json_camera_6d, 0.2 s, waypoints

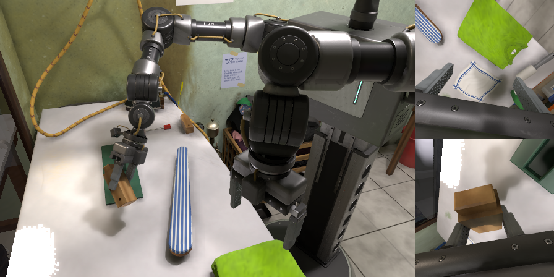R -253 132 903, -32 94 6, 34 5 94, 52. L 93 143 551, -2 82 57, 67 43 -60, 110. Base. Camera 763, 2 -82 -57
{"right": {"position": [-0.253, 0.132, 0.903], "rotation": [-0.884, -0.325, 0.336, 0.337, 0.055, 0.940], "gripper": 0.052}, "left": {"position": [0.093, 0.143, 0.551], "rotation": [0.741, -0.373, 0.558, 0.671, 0.432, -0.603], "gripper": 0.110}, "base": [0.000, 0.000, 0.000]}

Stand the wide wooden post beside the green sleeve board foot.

{"right": {"position": [-0.261, 0.105, 0.923], "rotation": [-0.879, -0.475, 0.030, 0.073, -0.072, 0.995], "gripper": 0.042}, "left": {"position": [0.093, 0.143, 0.552], "rotation": [0.741, -0.373, 0.558, 0.671, 0.432, -0.603], "gripper": 0.110}, "base": [0.000, 0.000, 0.000]}
